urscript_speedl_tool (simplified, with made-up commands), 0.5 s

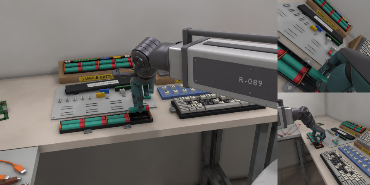R -16 465 835, 2 100 -8, -18 8 98, 13, tips 15 33 121, 23 61 123, 6 62 122, -8 28 69, -16 30 59. Base. Camera 494, -2 44 90, 100 4 0

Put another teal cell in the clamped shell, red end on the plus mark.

speedl(in_tool([0.001, -0.002, 0.005, 0.01, 0.03, 0.02]), a=5)
rq_move(255)
set_thumb([0.000, 0.000, 0.000])
set_index([0.000, 0.000, 0.000])
set_middle([0.000, 0.000, 0.000])
set_ring([0.000, 0.000, -0.003])
set_little([-0.001, 0.001, -0.002])
set_base([0.000, 0.000, 0.000])
